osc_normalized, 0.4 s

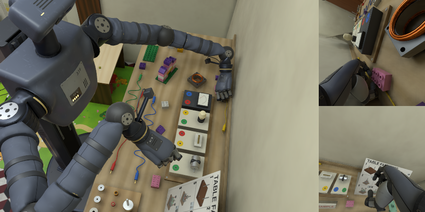R 500 -123 326, 2 20 -98, 99 -12 0, 17, tips 17 24 106, 17 70 107, 6 44 74, -10 40 66, -22 39 60. L 609 436 -1, 50 -6 -86, 13 99 0, 10, tips 18 -29 106, 18 -64 107, 7 -44 74, -10 -40 66, -21 -39 59. Base. Camera 620 -492 1104, -21 55 -81, 91 41 4

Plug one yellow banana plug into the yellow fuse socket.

[0.000, 0.000, 0.000, 0.000, 0.000, 0.000, 0.63, 0.000, 0.000, 0.000, 0.000, 0.000, 0.000, 0.000, 0.000, 0.000, 0.000, 0.000, 0.000, 0.000, 0.000, 0.000, 0.000, 0.000, 0.000, 0.000, 0.000, 0.000, 0.93, -0.004, -0.027, -0.001, 0.000, 0.035, 0.001, 0.000, 0.000, 0.000, 0.000, 0.000, 0.000, 0.000, 0.000, 0.000, 0.000, 0.000, 0.000]
